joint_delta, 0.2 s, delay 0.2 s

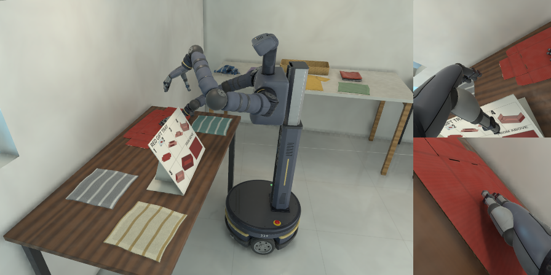R joints 55 39 -75 91 23 -47 56, 639 -152 748, 21 4 -98, 95 21 22, 30, tips 56 104 74, 27 143 97, 4 154 101, -18 145 97, -40 123 85. L joints 113 43 -74 103 81 -98 58, 527 169 1165, 0 0 -100, -100 0 0, 96, tips 15 12 123, 21 -106 124, 4 -106 125, -13 -107 122, -28 -104 102. Torso joints 616. Base. Camera 214 1594 1703, 10 -86 -50, -99 -11 -1

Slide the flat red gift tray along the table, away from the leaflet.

R502553488529521521496497t501500500i500500500m499495506r500499501l500500501 L501498500497501499498500 T498
